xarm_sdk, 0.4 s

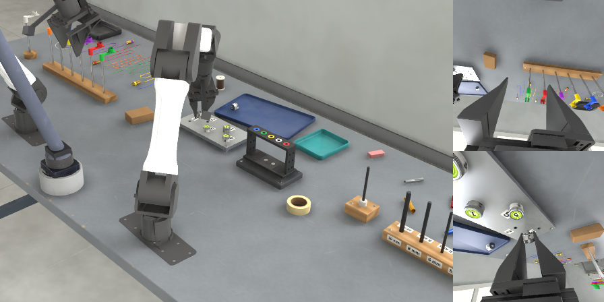R 426 16 46, 19 41 -89, -92 39 -1, 19. L 215 318 189, 32 -1 -95, 1 100 -1, 75. Camera -579 -1245 885, 57 65 -51, 76 -65 3
right.set_servo_cartesian([426.2, 15.8, 45.9, -179.3, 27.0, -112.5])
right.set_gripper_position(217)
left.set_servo_cartesian([214.7, 317.5, 189.1, -179.5, 18.7, 179.8])
left.set_gripper_position(850)

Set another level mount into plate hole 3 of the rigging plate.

right.set_servo_cartesian([425.6, 15.8, 37.8, -179.3, 27.1, -112.6])
right.set_gripper_position(186)
left.set_servo_cartesian([214.8, 317.4, 188.8, -179.5, 18.7, 179.8])
